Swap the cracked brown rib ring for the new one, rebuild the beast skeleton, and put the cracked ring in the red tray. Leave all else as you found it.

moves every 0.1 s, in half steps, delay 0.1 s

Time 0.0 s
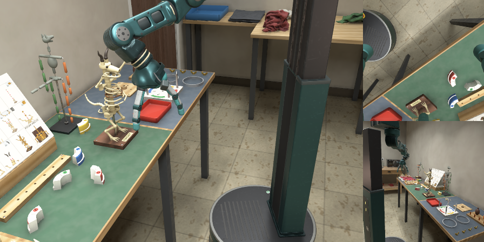C530 R472623479500600500400500497148t500416653i573542653m427542653e502545520

hold
R497504503500506500500t500506500i495497500m505497500
R494510508501514498500t500512500i490494500m510494500
R494510508501514498500t500511500i490494500m510494500
R497506505t500509500i491495500m509495500
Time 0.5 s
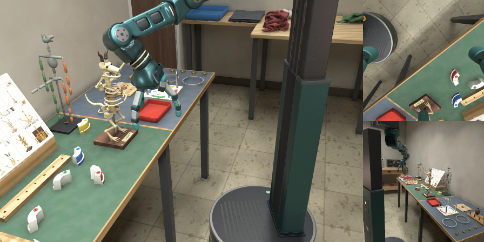C530 R471625480501600501400501504130t500427653i563537653m437537653e501548521

Rt500506500i491495500m509495500
Rt500505500i491495500m509495500
Rt500505500i491495500m509495500
R500500500t500507500i491495500m509495500
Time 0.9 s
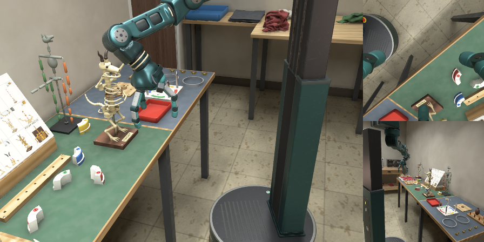C530 R471625480501600501400501504109t500434653i553530653m447530653e501547521

Rt500508500i490494500m510494500
Rt500508500i490494500m510494500
Rt500508500i490494500m510494500
Rt500508500i491495500m509495500
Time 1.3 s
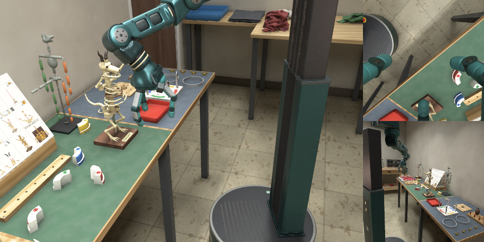C530 R471625480501600501400501504084t500444653i541524653m459524653e501547521

Rt500508500i495497500m505497500
Rt500510500i497498500m503498500
Rt500501499i497498499m503498499
Rt500509498i487492496m513492496
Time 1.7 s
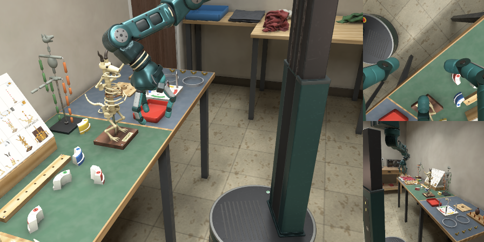C530 R471625480501600501400501504068t500454653i535520653m465520653e501547521

Rt500504500i499500500m501500500
R498500501500502500500t500504501i503502501m497502501
R494504502501504502500t500501501
R489508505501508502500
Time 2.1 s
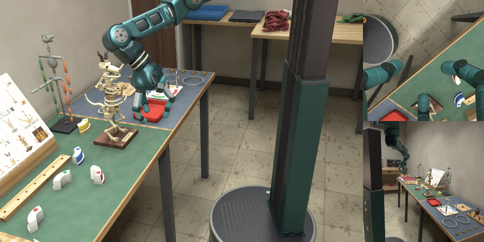C530 R470626480500600501400500506063t500459653i534520653m466520653e501548521

R482512509501512502500
R478514512501514504500
R475516515502518506500e493528514
R472518518502522506500e493538519
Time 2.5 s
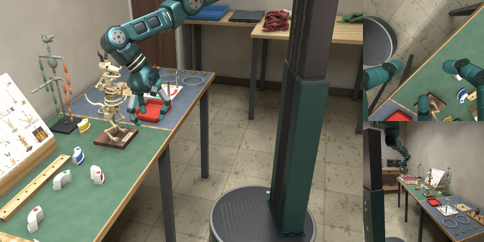C530 R465629483498600502402497518064t500459653i535520653m465520653e500553524

R469522525501524504500e496552524
R468524529502526506500e497560526
R470524533502530506500
R473524536502532506500
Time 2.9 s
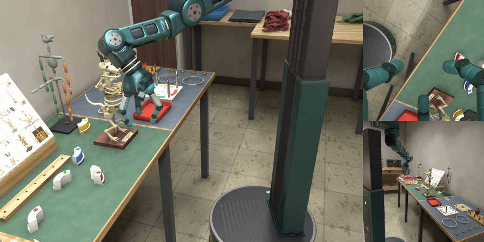C530 R460633488495600504406494535064t500459653i535520653m465520653e500565530

R477526544501534504500
R481524546501536504500
R487522551501536504500
R494520555501536504500
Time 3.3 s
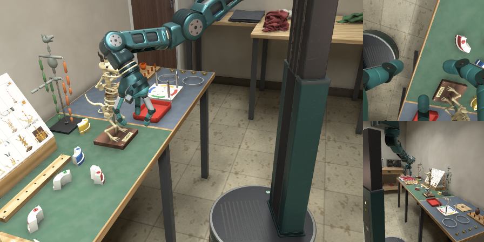C530 R455638499493600506420491560064t500459653i535520653m465520653e502578538

R502518560499538502500
R510516560499538502500
R516512560499538502500
R522508560498538501500
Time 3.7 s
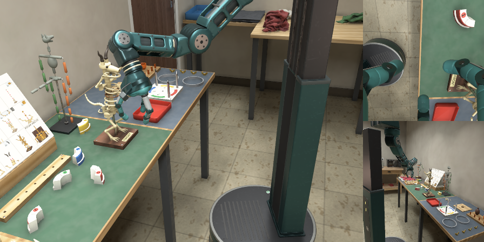C530 R457641510494600507437491577064t500459653i535520653m465520653e508593548

R528506559498536499500
R533504555498534499500
R539500554498534499500
R543498551496532499500
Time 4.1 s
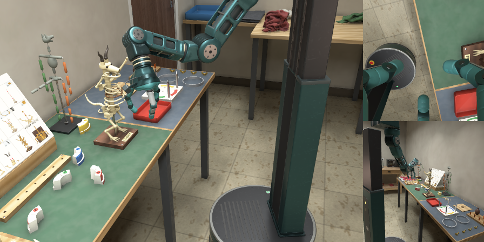C530 R465642524496600506462493592064t500459653i535520653m465520653e518604557

R545496546496530499500
R544494540495526497500
R543494536497524497500
R541494530497522497500
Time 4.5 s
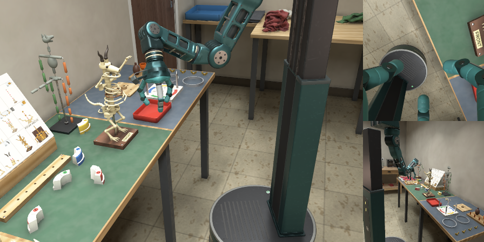C530 R474641531498600503478497598064t500459653i535520653m465520653e528611564

R538494527498518499500
R533492522498514499500
R527494517498512499500
R522494513498510499500
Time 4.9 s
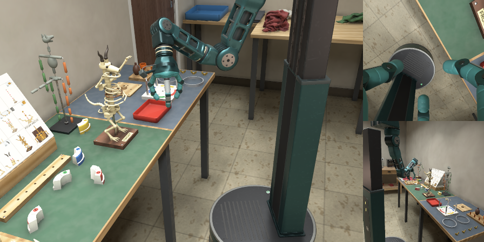C530 R481639536499600501490499599064t500459653i535520653m465520653e535615568

R515496508499508498500
R507498504
hold
hold
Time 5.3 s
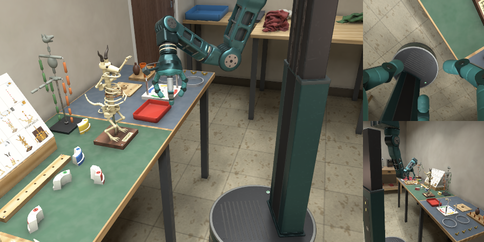C530 R483639537500600500493500600064t500459653i535520653m465520653e536616568

hold
B499500503
B498500510
B496500521
R501500498 B494500531
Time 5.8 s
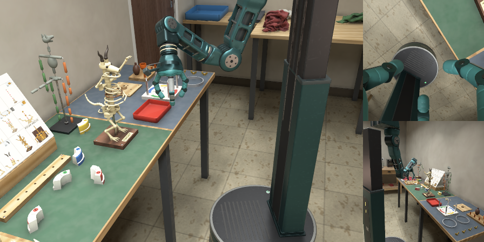C530 R485639534500600500491500600064t500459653i535520653m465520653e537616567

B492500541
B490500549
B489499557
R502498499 B487499563
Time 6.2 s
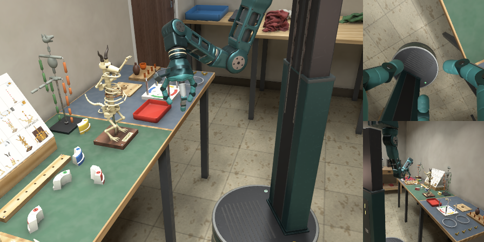C530 R495639521500600500477500597064t500459653i535520653m465520653e543616561

B486499570
R502500499 B485499575
B485499579
B484499582
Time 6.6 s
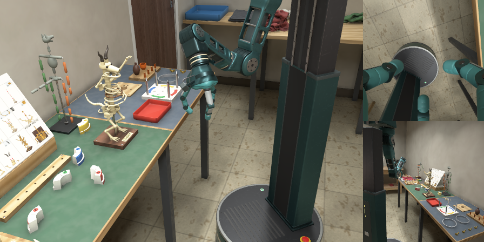C530 R516639504500600500457500590064t500459653i535520653m465520653e554616553

B483499583
B483499584
B483499584
B484499582
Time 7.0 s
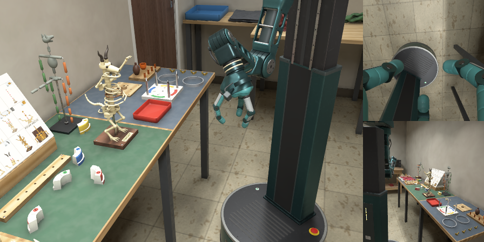C530 R543639490500600500436500577064t500459653i535520653m465520653e567616547

R500500500 B484499579
B485499575
B486499570
B488499562
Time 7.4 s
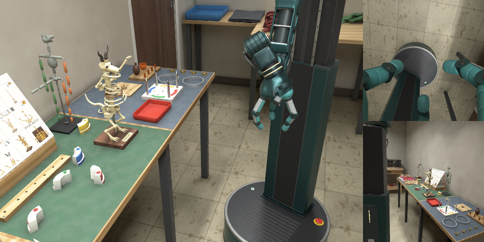C530 R572639483500600500419499559064t500459653i535520653m465520653e580616544

B489499555
B490499547
B492499538
R498500501 B494499528
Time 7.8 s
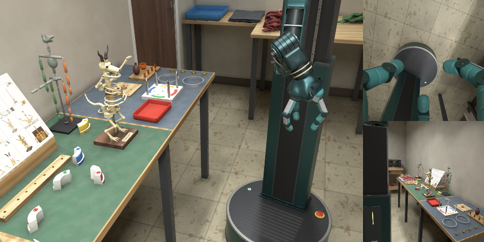C530 R588639483500600500412500548064t500459653i535520653m465520653e589616545

R496500501 B496499519
B498500509
B503500502
R498500499 B511500499
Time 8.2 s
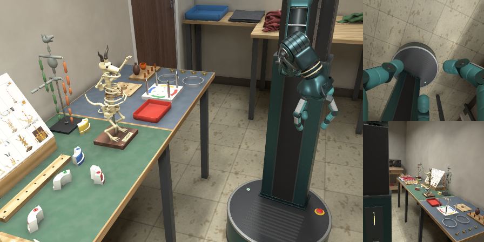C530 R591639483500600500411500546064t500459653i535520653m465520653e591616545

B521500500
B531500501
B540500501
B548500501
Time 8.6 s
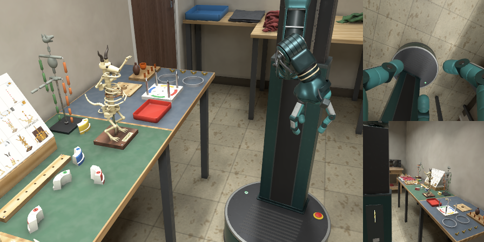C530 R584639473500600500411500546064t500459653i535520653m465520653e585616534

B555500501
B561500501
B566500501
B569500501
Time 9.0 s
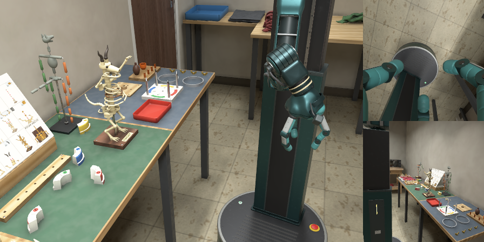C530 R570639448500600500411500546064t500459653i535520653m465520653e573616512

B571500500
B571500500
B570500500
B568500500
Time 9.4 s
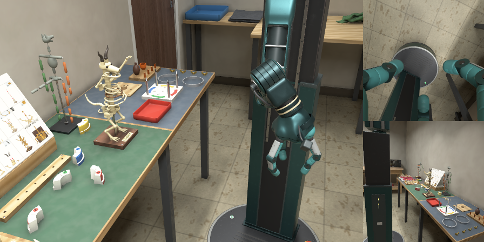C530 R557639424500600500411500546064t500459653i535520653m465520653e558616486

B564500500
B559500500
B552500500
B545500500
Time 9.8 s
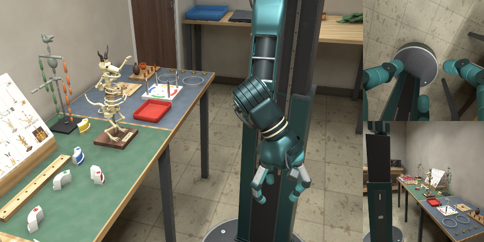C530 R544639400500600501411500546064t500459653i535520653m465520653e546616464

B537500500
B528500500
B517500500
B508500499
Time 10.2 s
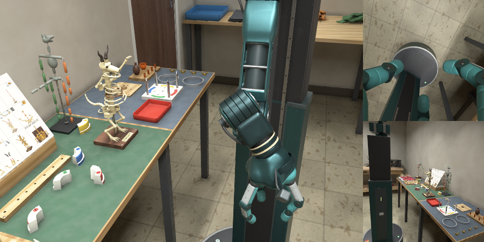C530 R539639391500600501411500546064t500459653i535520653m465520653e540616453

B504500492
B506500477
B511499458
R495502497 B517499443
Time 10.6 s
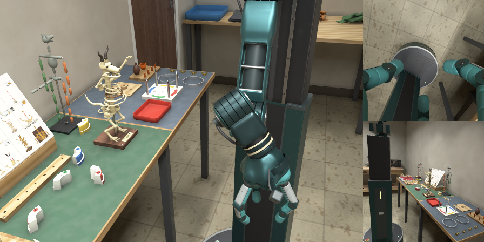C530 R532639391499600500414499551064t500459653i535520653m465520653e536616452

B520499435
R493502496 B521499432
B521499432
B519499439
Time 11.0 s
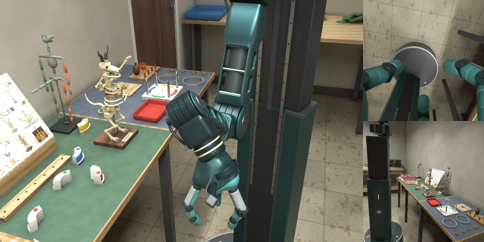C530 R505639390500600501426500567064t500459653i535520653m465520653e522616450

B515499449
B510499464
R504500499 B506500482
hold
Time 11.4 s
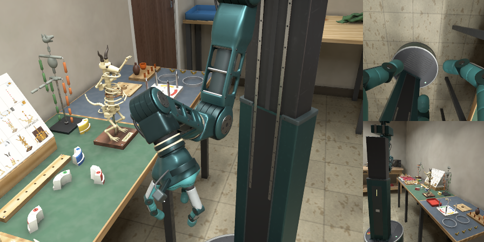C530 R490639393500600500434500575064t500459653i535520653m465520653e514616451

hold
hold
hold
hold
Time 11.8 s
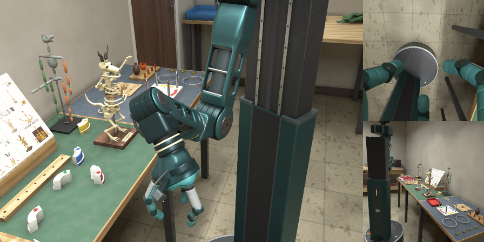C530 R491639393500600500434500575064t500459653i535520653m465520653e514616451

hold
hold
hold
R492494508498506501500
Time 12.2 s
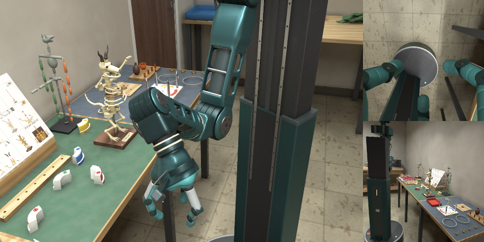C530 R491639393500600500434500575064t500459653i535520653m465520653e514616451

R480488518496514501500
R460478536495528503500
R443470550495538503500
R432462562493546504500
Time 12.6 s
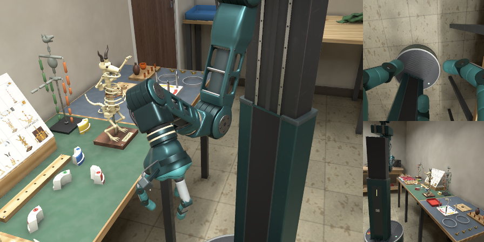C530 R483635400498600497448502586064t500459653i535520653m465520653e513616455

R427458567491550505500
R426458570490550503500
R428460571492548502500
R429458573492548502500
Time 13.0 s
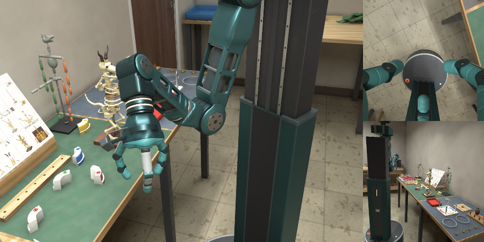C530 R468626414494599491481508598064t500459653i535520653m465520653e508616460

R429458575492548502500
R432458578492546502500
R436460579492546500500
R437460581492544500500
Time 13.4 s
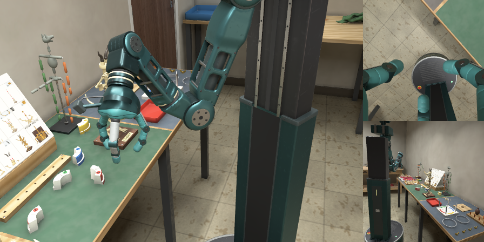C530 R454617430490599487515514598064t500459653i535520653m465520653e501615466

R439462583494544500500
R442462586494542500500
R447462589494542500500
R450462590494540500500
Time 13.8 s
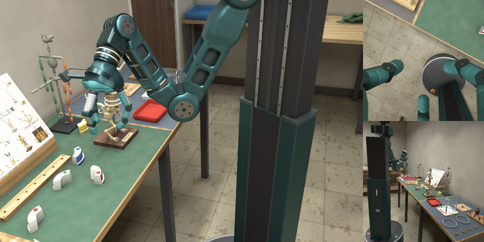C530 R440608451486598485548520585064t500459653i535520653m465520653e493611473

R452464592493538498500
R455464595493538498500
R459464596495538497500
R463464595495536497500
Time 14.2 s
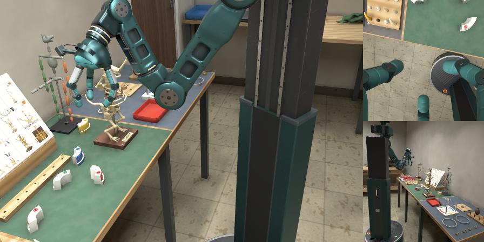C530 R431600471484597484570523568064t500459653i535520653m465520653e485606484

R466464596495536497500
R468462598497534497500
R471462601497534497500
R473464600497534497500
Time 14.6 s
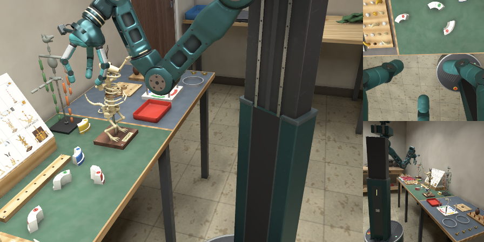C530 R425594489483597485583523550064t500459653i535520653m465520653e479599495

R476464602498534494500
R479462601498534494500
R484462602498532494500
R486460601500532494500
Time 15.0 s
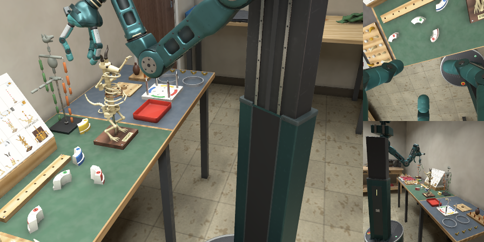C530 R420586510484598486594520528064t500459653i535520653m465520653e475590507

R490458600502532491500
R494458599502532491500
R496458600504534491500
R498456600505534488500
